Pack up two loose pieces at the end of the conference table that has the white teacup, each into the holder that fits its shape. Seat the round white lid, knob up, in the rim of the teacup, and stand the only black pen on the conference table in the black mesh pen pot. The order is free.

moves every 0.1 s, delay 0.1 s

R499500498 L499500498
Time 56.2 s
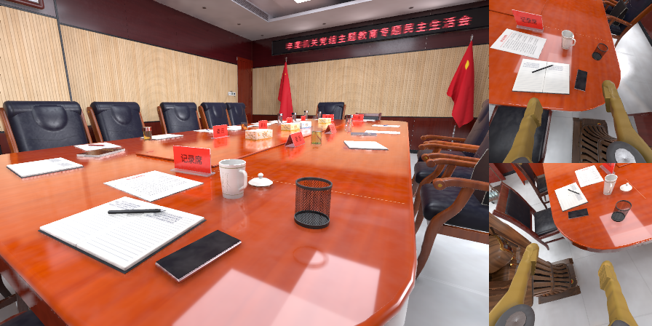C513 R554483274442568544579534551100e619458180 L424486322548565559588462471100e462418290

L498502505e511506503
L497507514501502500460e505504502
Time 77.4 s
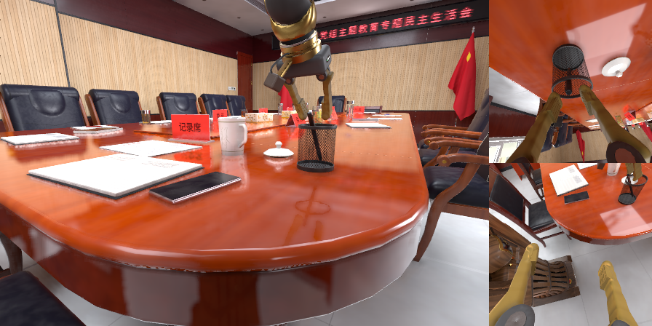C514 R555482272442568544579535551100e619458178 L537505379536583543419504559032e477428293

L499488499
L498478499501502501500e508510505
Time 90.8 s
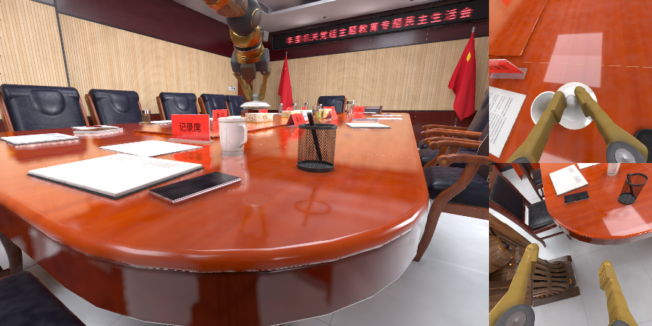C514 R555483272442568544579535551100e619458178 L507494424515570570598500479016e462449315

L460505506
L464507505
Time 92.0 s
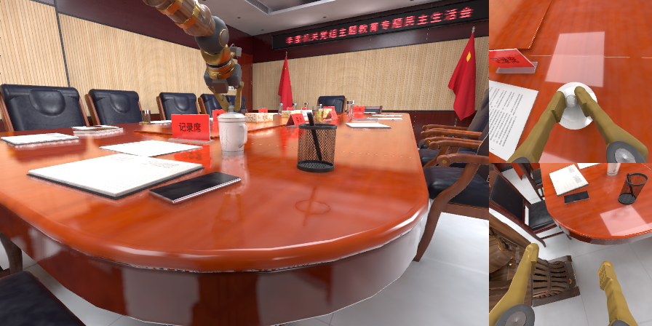C514 R555483272442568544579535551100e619458178 L491502430515570570598500479016e452451318

hold
hold
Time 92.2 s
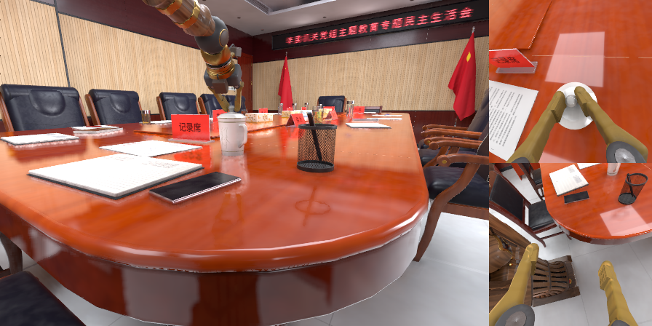C514 R555483272442568544579535551100e619458178 L491502430515570570598500479016e452451318

L499499494501500500522
hold
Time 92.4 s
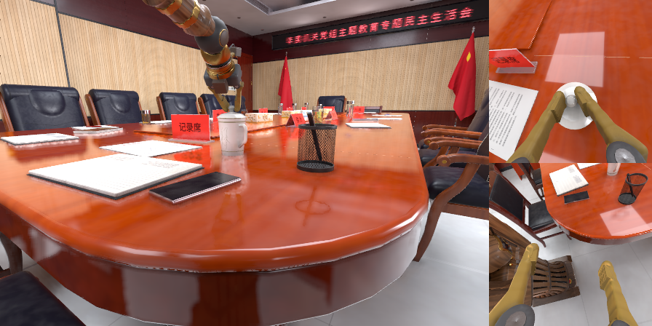C514 R555483272442568544579535551100e619458178 L491502430515570570598500479016e452451318

hold
hold
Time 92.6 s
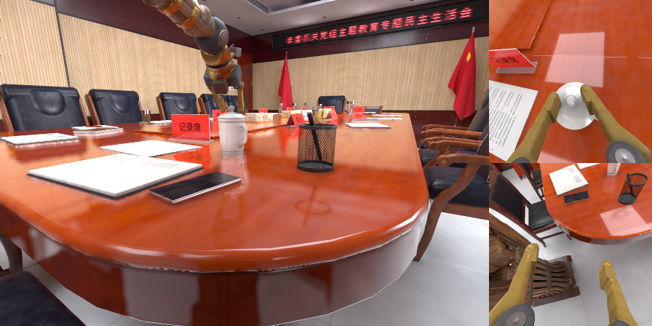C514 R555483272442568544579535551100e619458178 L491502430515569570598500479038e452451318

L498497493
L497488489
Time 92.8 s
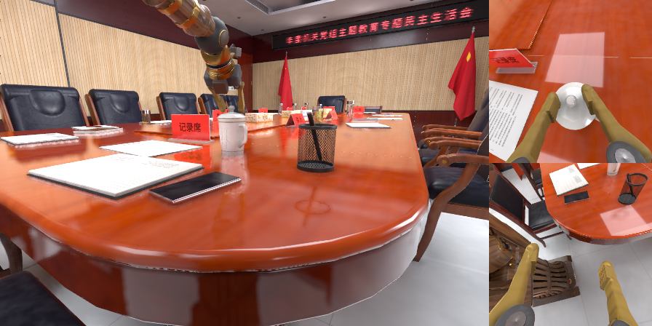C514 R555483272442568544579535551100e619458178 L491502430515569571598500479038e452451318

L496476483
L494465470
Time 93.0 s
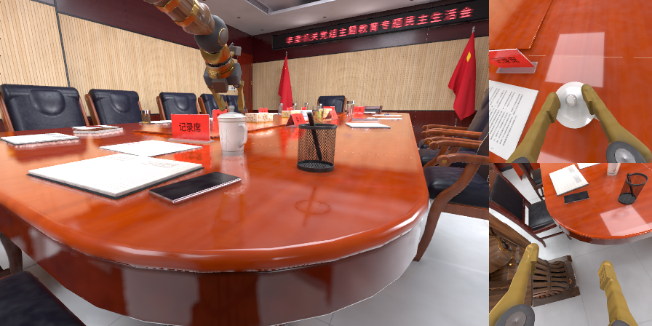C514 R555483272442568544579535551100e619458178 L491500429515569571598500479038e451450318

L492462458500500500540
L490467453500500500540
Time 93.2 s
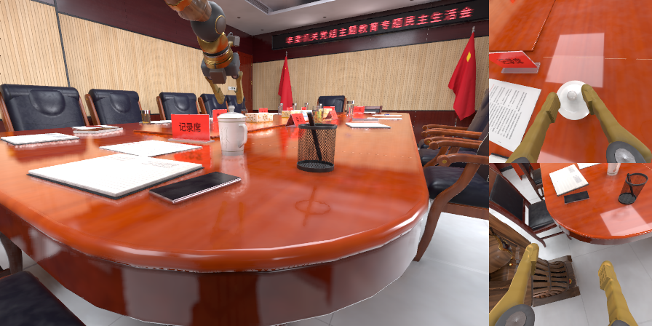C514 R555483272442568544579535551100e619458178 L490494424515569571598500479038e449444315

L490474456500500500540
L492484465500500501540
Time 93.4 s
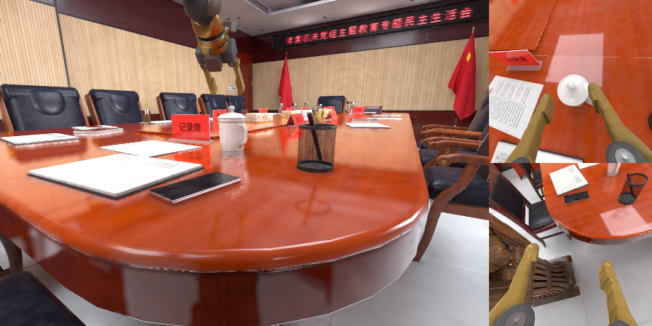C514 R555483272442568544579535551100e619458178 L489489417516569571598499479069e446434310

L495490475500500501521
L497495484
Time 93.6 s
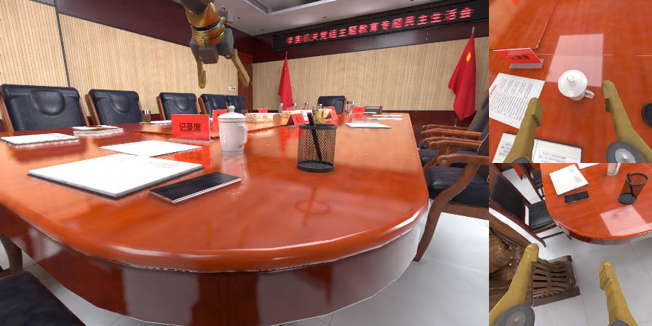C514 R555483272442568544579535551100e619458178 L487486411516569571598500479100e444427304

hold
hold
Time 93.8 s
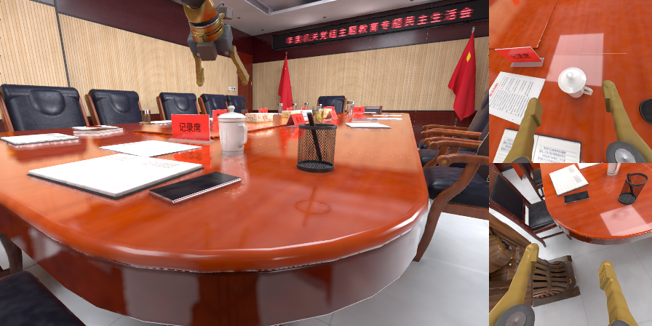C514 R555483272442568544579535551100e619458178 L487486409515569571598500479100e443425302

hold
hold
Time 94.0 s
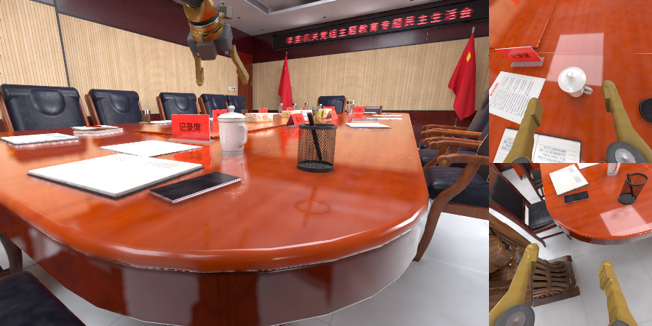C514 R555483272442568544579535551100e619458178 L487486409515569571598500479100e443424302

hold
hold
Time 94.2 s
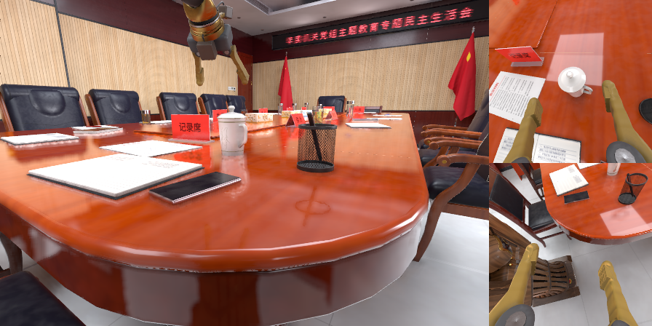C514 R555483272442568544579535551100e619458178 L487486409515569571598500479100e443425302

hold
hold
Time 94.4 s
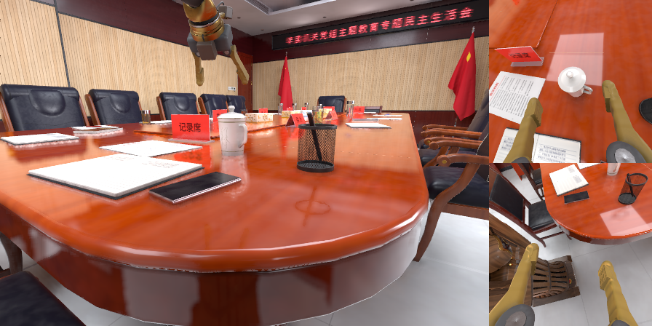C514 R555483272442568544579535551100e619458178 L487486409515569571598500479100e443425302

hold
hold
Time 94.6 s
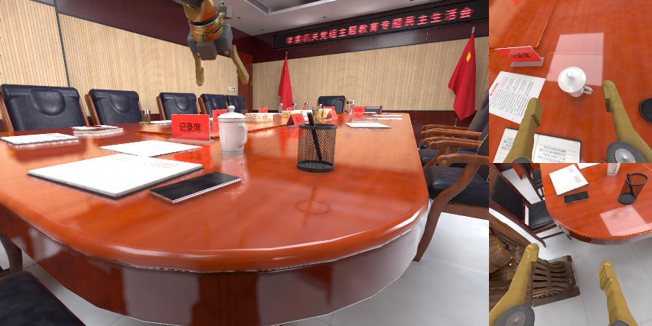C514 R555483272442568544579535551100e619458178 L487486409515569571598500479100e443425302

hold
hold
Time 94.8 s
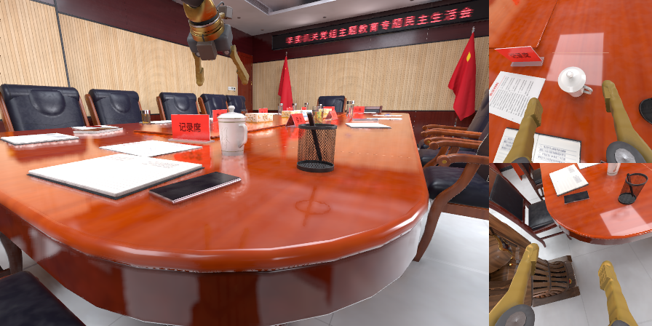C514 R555483272442568544579535551100e619458178 L487486409515569571598500479100e443425302

hold
hold
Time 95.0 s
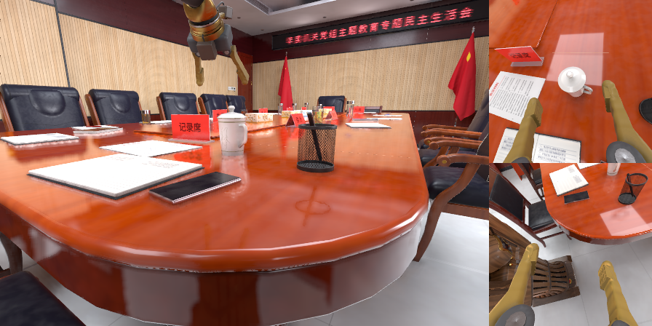C514 R555483272442568544579535551100e619458178 L487486409515569571598500479100e443425302

hold
hold
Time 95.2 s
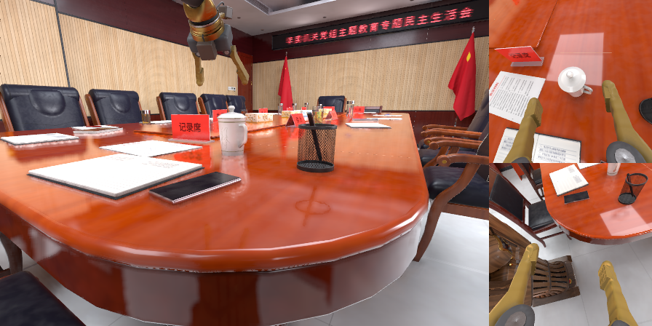C514 R555483272442568544579535551100e619458178 L487486409515569571598500479100e443425302

done
